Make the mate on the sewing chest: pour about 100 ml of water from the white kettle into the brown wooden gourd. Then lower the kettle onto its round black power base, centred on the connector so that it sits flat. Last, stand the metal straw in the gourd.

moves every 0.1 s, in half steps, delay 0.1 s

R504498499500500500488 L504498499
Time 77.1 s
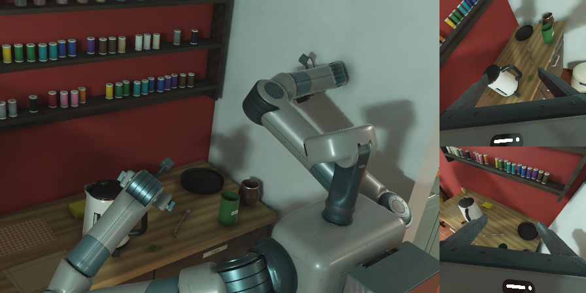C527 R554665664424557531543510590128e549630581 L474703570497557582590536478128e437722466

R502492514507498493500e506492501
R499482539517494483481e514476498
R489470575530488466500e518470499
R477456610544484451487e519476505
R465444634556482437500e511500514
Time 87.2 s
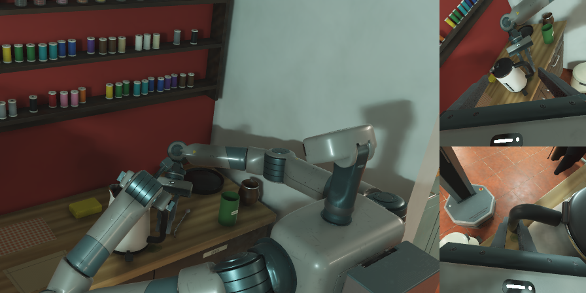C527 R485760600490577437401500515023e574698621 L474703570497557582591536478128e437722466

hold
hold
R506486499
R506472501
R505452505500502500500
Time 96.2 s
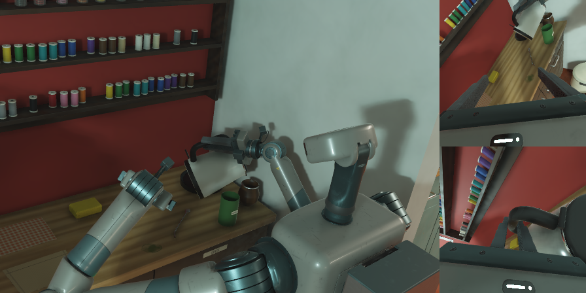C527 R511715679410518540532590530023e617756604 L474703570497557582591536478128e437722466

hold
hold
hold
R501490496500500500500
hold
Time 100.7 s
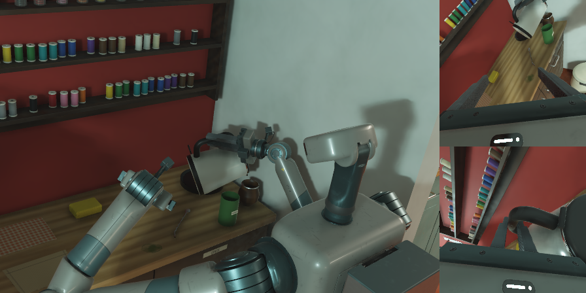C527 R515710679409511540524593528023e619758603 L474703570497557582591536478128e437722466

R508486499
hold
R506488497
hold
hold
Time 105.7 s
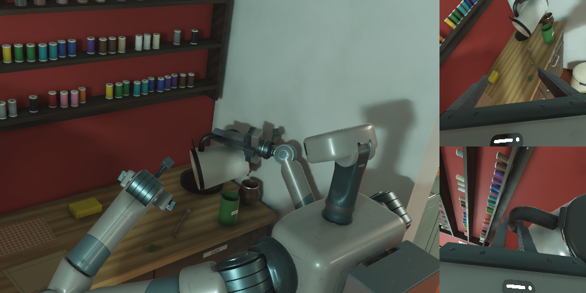C527 R520705680408501540513596526023e621760601 L474703570497557582590536478128e437722466

hold
hold
hold
hold
hold
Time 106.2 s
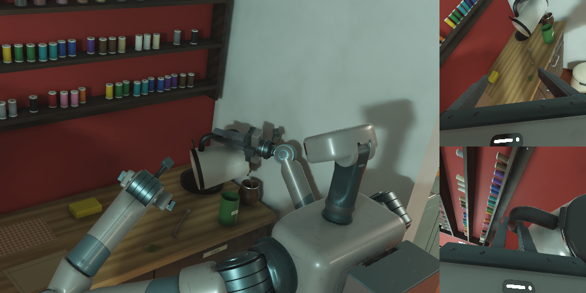C527 R521705680408501540512596526023e621760601 L474703570497557582590536478128e437722466

hold
hold
hold
hold
hold
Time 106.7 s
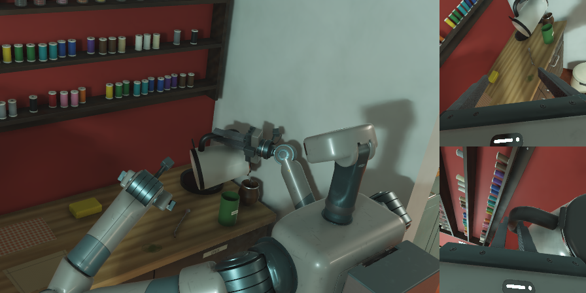C527 R520705680408501540512596526023e621760601 L474703570497557582590536478128e437722466

hold
hold
hold
hold
hold
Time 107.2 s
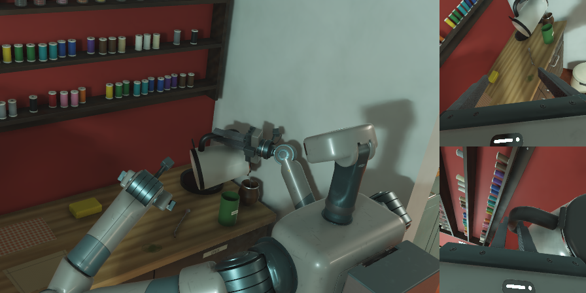C527 R520705680408501540512596526023e621760601 L474703570497557582590536478128e437722466

hold
hold
R508486497499500506500
R512482498499500508500
R512482498499500508500
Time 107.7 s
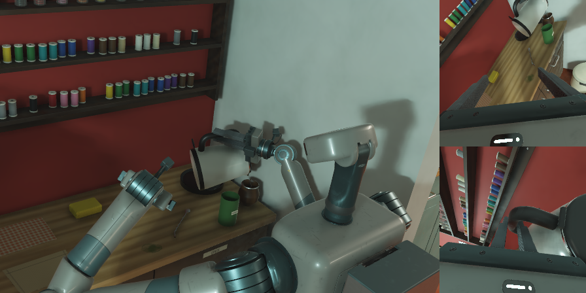C527 R521705680408500540511596525023e621760601 L474703570497557582591536478128e437722466

R508486499501500506500
hold
hold
R501490496501500504500
hold
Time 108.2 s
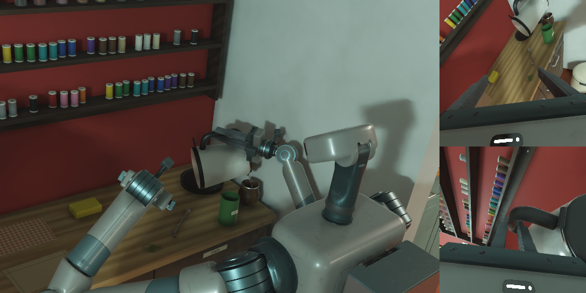C527 R522704680408499540509596525023e622760601 L474703570497557582590536478128e437722466

R503490495
hold
hold
hold
R504490497501500504500
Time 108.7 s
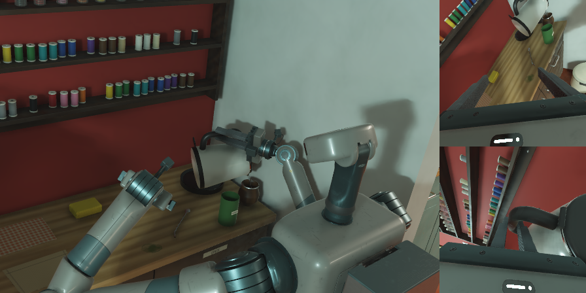C527 R522704680408498540509597525023e622760600 L474703570497557582590536478128e437722466

hold
hold
R499492496502500502500
R480508491504500489500
R459526487508500474500
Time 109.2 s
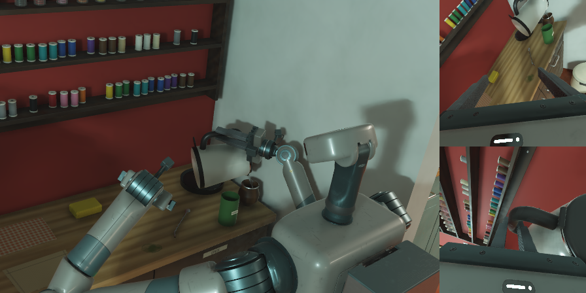C527 R522704681408498540509597525023e622760601 L474703570497557582590536478128e437722466

R438534485511498459500
R431530490514496451500
R430520504516496444500
R436514520516496442500
R447512532518496442500
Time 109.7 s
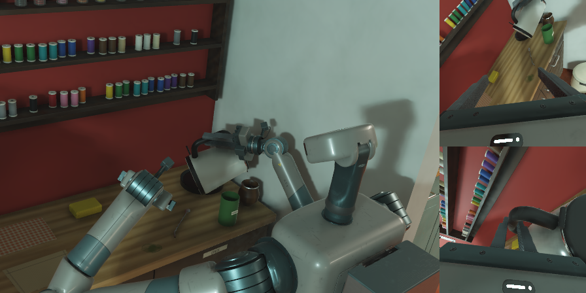C527 R509712680412525540538587532023e615749611 L474703570497557582591536478128e437722466

R456516538520492444500
R468522536521488445500
R475528531521482445500
R482536524521478447500e458422538
R483542519523474447500e459426532
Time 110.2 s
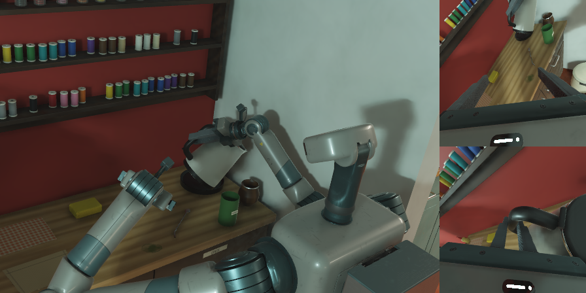C527 R500717687422549538562565544023e608734620 L474703570497557582590536478128e437722466

R483546517525472449500
R482546522526472451500
R481546528526474451500
R479546532528476452500
R477546533529478456500
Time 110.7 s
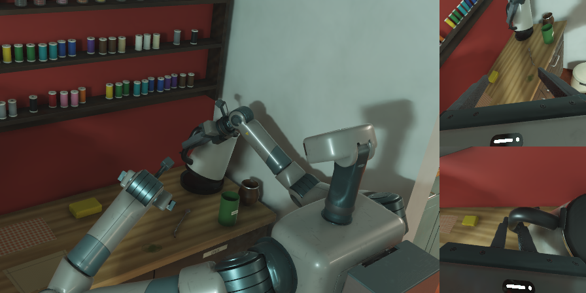C527 R495729693436570533569532566023e599719626 L474703570497557582590536478128e437722466

R479546532529482460500
R482546526527486467500
R487542517523490471500
R492536510520494478500
R496530501517498483500
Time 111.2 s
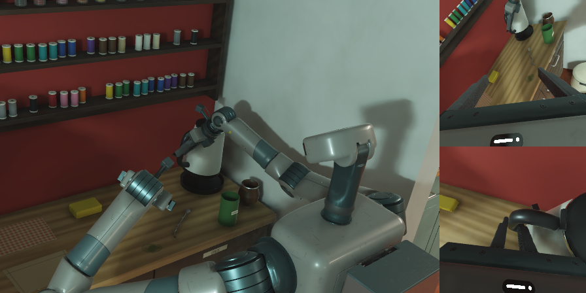C527 R491740698448578536565509576024e591713625 L474703570497557582591536478128e437722466

R500516498
hold
R504494497
hold
R504490497509500492500
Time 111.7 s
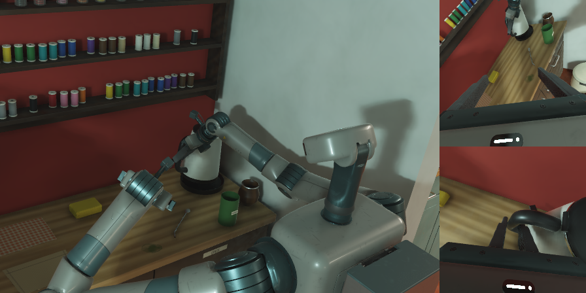C527 R489745699452579538564502576027e589714624 L474703570497557582591536478128e437722466

R504490497510500490500
hold
R506488497510500490500
hold
R506488497
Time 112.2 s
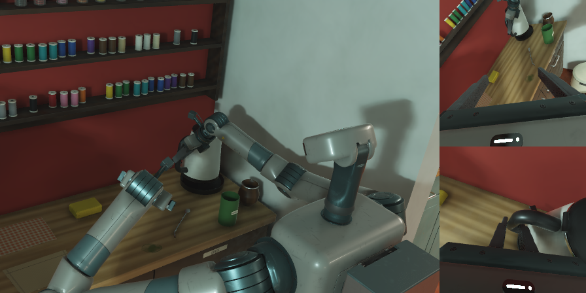C527 R489745699454579540564499576027e589713624 L474703570497557582591536478128e437722466

hold
R508492497507500493500
R511500496506504491500
R513508496504506489500
R513516494504506489500
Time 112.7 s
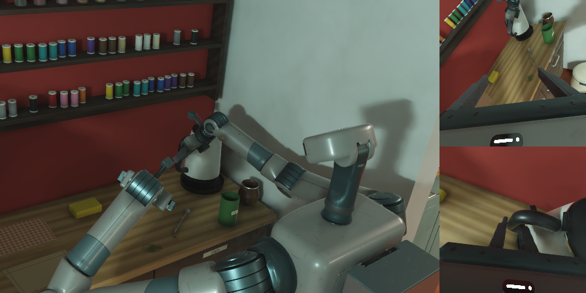C527 R490746699455580540565498576027e588713624 L474703570497557582591536478128e437722466

R511520494506504489500
R507520495508502488500
R505520493510502488500
R503516493510500490500
R501514494510500490500
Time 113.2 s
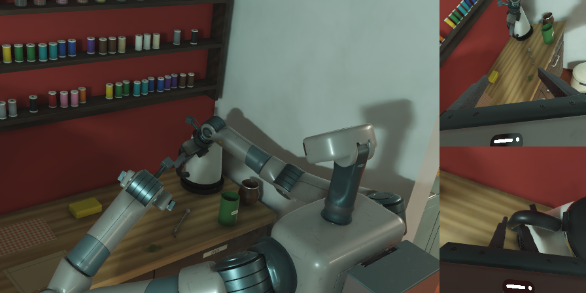C527 R491751698459582541567496574027e587714623 L474703570497557582591536478128e437722466

R501510496
R503506495510500490500
hold
R506508497500500500527
R506506499
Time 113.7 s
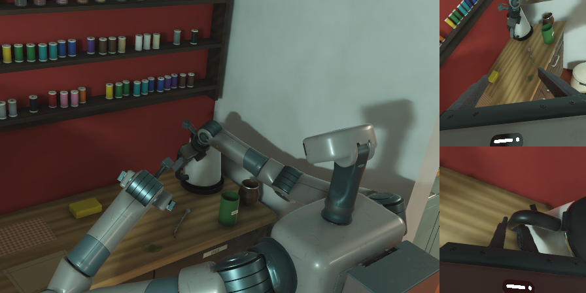C527 R490754697462582543566492574027e586715622 L474703570497557582591536478128e437722466

hold
hold
hold
hold
hold
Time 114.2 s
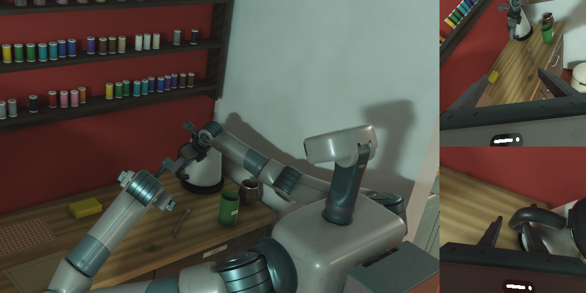C527 R490755698461582543567493574054e587716622 L474703570497557582591536478128e437722466

hold
hold
R502498500
R502500502
hold
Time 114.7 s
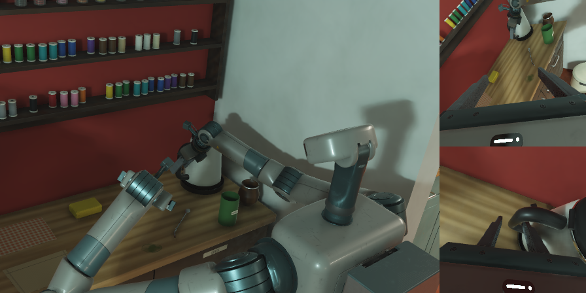C527 R490755698461582543567493574054e586716622 L474703570497557582591536478128e437722466

hold
hold
R512480488
R520460478e517508503
R531440468
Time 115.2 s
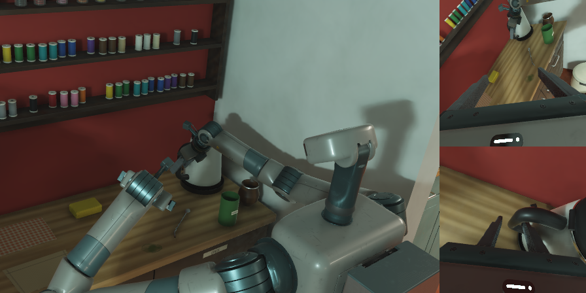C527 R491754697461582543567493574054e588716622 L474703570497557582591536478128e437722466

R534430461
R536428453500504500500
R536434441498510500500
R531452425498520500500
R525474414498530502497e517508503
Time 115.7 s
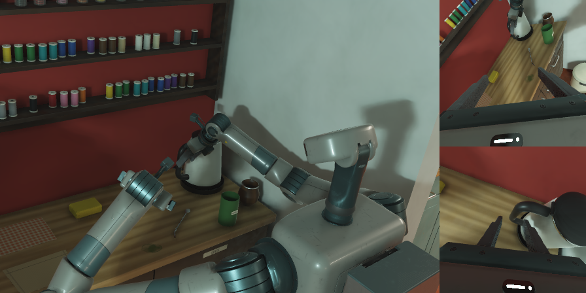C527 R497741688462581544569493572054e595718625 L474703570497557582591536478128e437722466

R515504400498542502500e511502502
R506530387496552503497e498492502
R500558376497562505500e477488498
R495576369497568505500e456482492
R490588366497572505500e436476483
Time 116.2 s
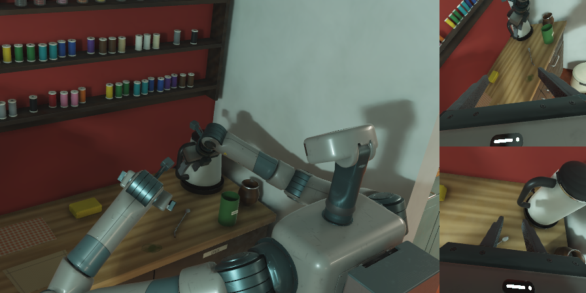C527 R499745667476581553589496546048e595718625 L474703570497557582590536478128e437722466

R490590368497572505500e420472476
R493582379499566504500e415474470
R495572393499558504500e419480468
R496560409498550502500e425482467
R498548423498542502500e435482469
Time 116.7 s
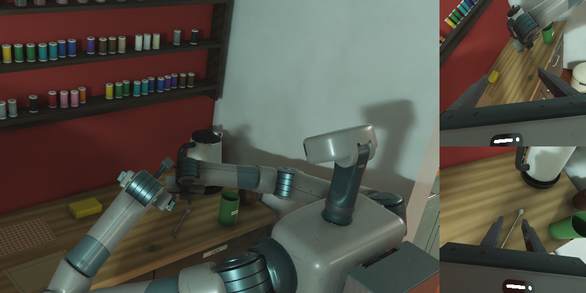C527 R497762643499581558600499502048e579713619 L474703570497557582591536478128e437722467

R499532447498528502500e455486478
R501516471
hold
R504500497498502500500
hold
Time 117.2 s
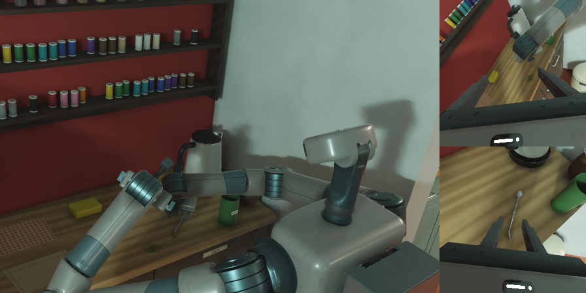C527 R496767635508581558599500487048e574712617 L474703570497557582591536478128e437722467

hold
R506512509e498494502
R508528521e503488508
R512542530e506480511
R512548530500502500500e503484508
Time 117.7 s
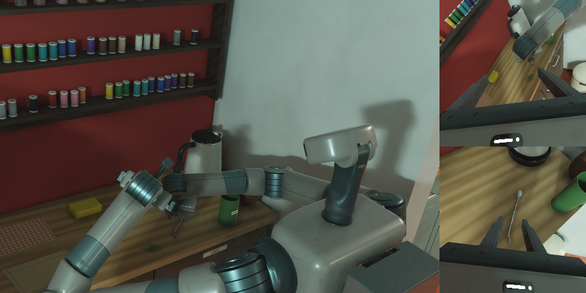C527 R497770636508582557599500486048e575710618 L474703570497557582591536478128e437722466

R508544523e500492502
R507540515
R503532508
R505526503
R502516502
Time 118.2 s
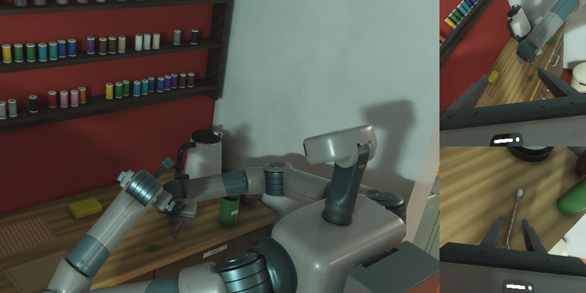C527 R498778640509582557599500485048e575710618 L474703570497557582591536478128e437722466

hold
hold
R504508499498500500460
R504508499498500500460
R504508499498500500460
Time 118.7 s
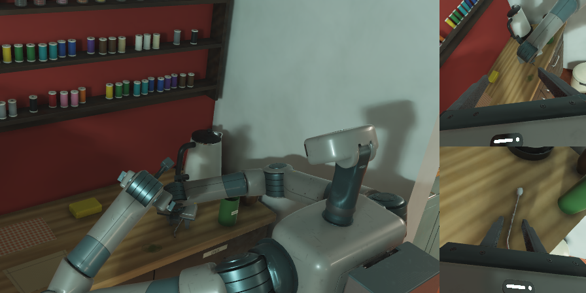C527 R498779641508581557599500485047e575710618 L474703569497557582590536478128e437722466

R500508502500500500484
hold
hold
hold
hold
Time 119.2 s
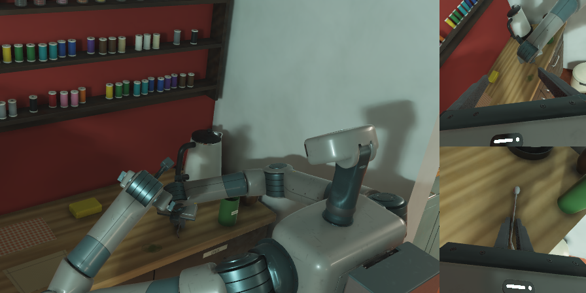C527 R498779640508582557599500485015e575710618 L474703570497557582591536478128e437722466

R505488503498496498500
R509470506495492495500
R520446519490484490500
R534428529483476485500
R551418544475464476500
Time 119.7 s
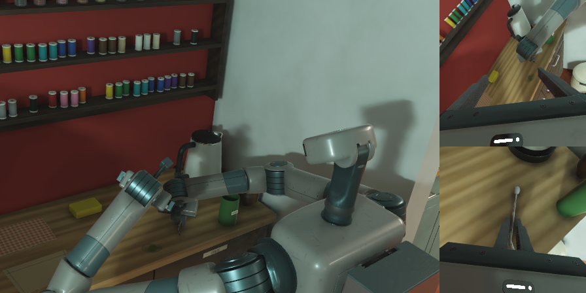C527 R499775642508583555600496491015e578706621 L474703570497557582591536478128e437722467

R563412558470454469500
R574410570465444462500
R582408573460438458500
R588408570458434457500
R589406563457430455500
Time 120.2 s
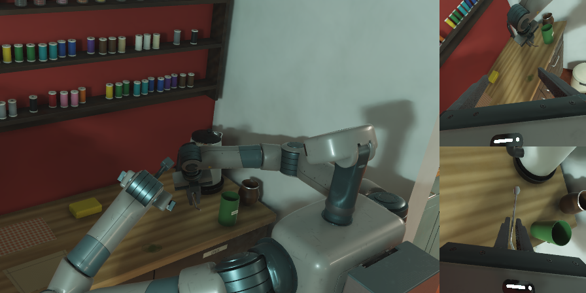C527 R512758655513591539592475528015e590690630 L474703570497557582591536478128e437722466

R589404553460430456500
R587402545460430456500e516420507 Le500502500
R593406542460432456500e511406502
R595410544459432454500e501396494
R603416551459432454500e494396489
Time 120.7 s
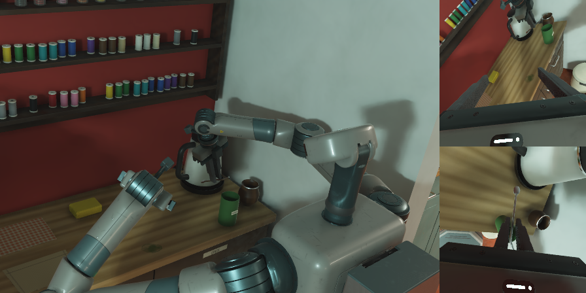C527 R530739665527594521557466575015e595672632 L474703570497557582591536478128e437722466

R610422557457432453500e487404482
R615434565457434453500e482428481
R618446570459436454500
R612462569462440458500
R605474564467446461500
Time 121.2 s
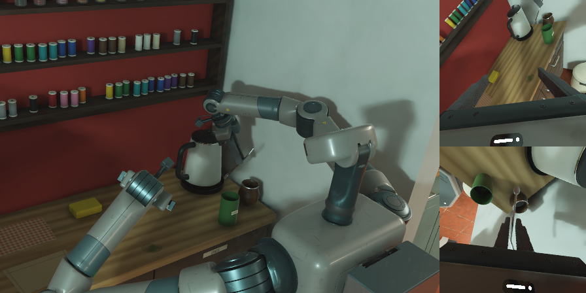C527 R549727676547587513512479597015e595659630 L474703570497557582590536478128e437722466

R589488557474456466500
R574498548479464473500
R548502530487476482500
hold
hold
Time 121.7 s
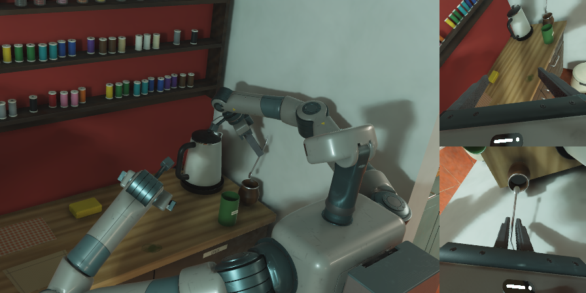C527 R567724688561578513479499598015e596660631 L474703570497557582590536478128e437722466

hold
hold
R504518497
R504540497
R504566497
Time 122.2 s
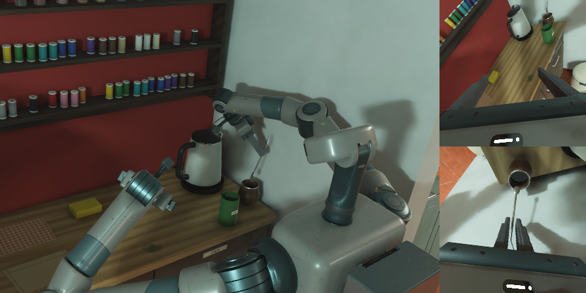C527 R568725689562577514477501597015e596662631 L474703570497557582590536478128e437722466

R502582500
R502590500
R502590498
R502580498
R502568498
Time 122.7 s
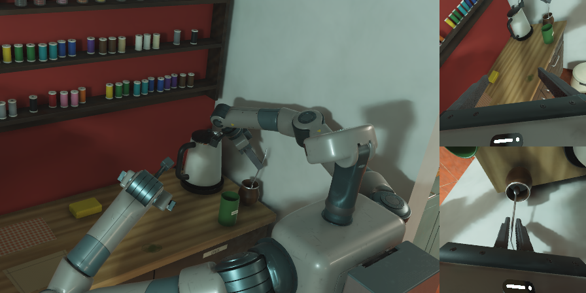C527 R568741689562577514477501597015e594670632 L474703570497557582591536478128e437722466

R502552498
R502538498
R502522498
hold
hold
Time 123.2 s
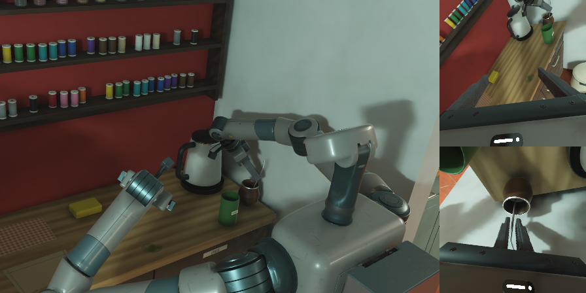C527 R567751689562577514477501597015e593676631 L474703570497557582590536478128e437722466

hold
hold
R504498497500500500535
hold
hold
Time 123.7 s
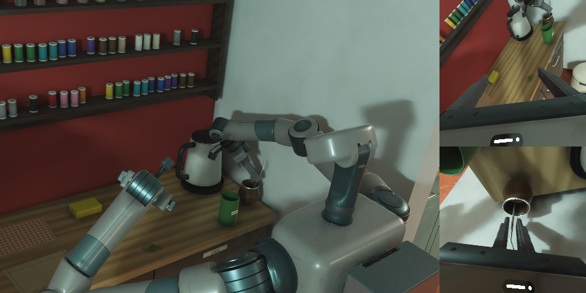C527 R567752689562577514477501597033e593676632 L474703570497557582590536478128e437722466

hold
R497490496
R489476494
R476456492
R466438490
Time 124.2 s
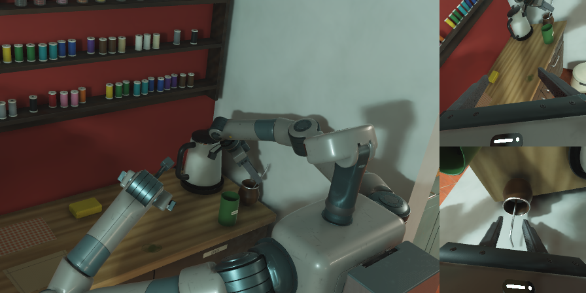C527 R567751689562577514477501597050e593676631 L474703570497557582590536478128e437722466

R457422489
R455414488
R459414487
R465420488
R474440490
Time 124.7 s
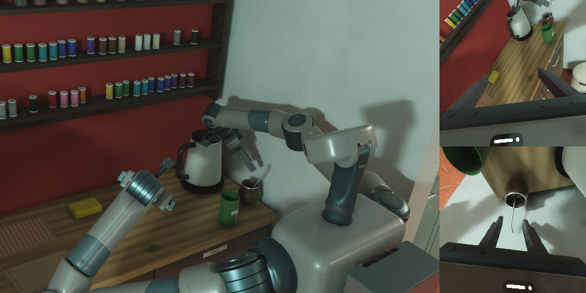C527 R559736687562577514477501597050e586670628 L474703570497557582591536478128e437722466

R486464492
hold
hold
hold
hold
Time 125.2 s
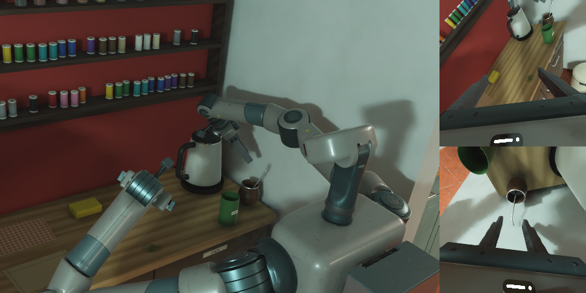C527 R555729686562577514477501597050e582667626 L474703570497557582591536478128e437722466

hold
hold
R506498497
hold
hold
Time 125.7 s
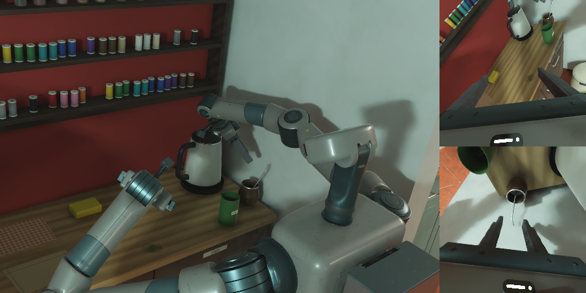C527 R555729686562577514477501597050e582666626 L474703570497557582591536478128e437722466

hold
hold
hold
hold
hold
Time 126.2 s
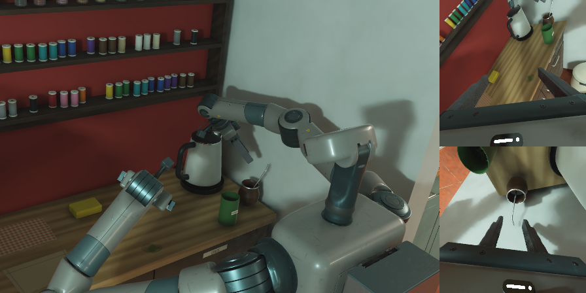C527 R555729686562577514477501597050e582666626 L474703570497557582591536478128e437722466

hold
hold
hold
hold
hold
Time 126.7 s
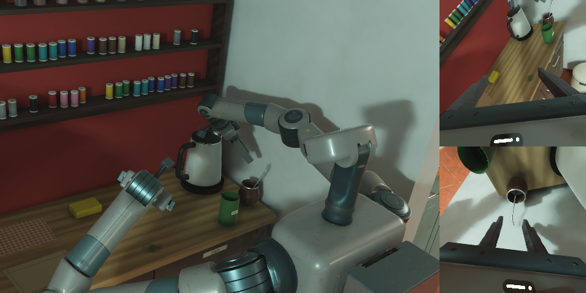C527 R555729686562577514477501597050e582666626 L474703570497557582591536478128e437722466

hold
hold
hold
hold
hold
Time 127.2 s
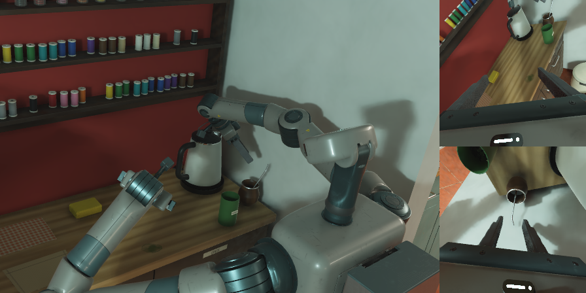C527 R555729686562577514477501597050e582666626 L474703570497557582591536478128e437722466

done
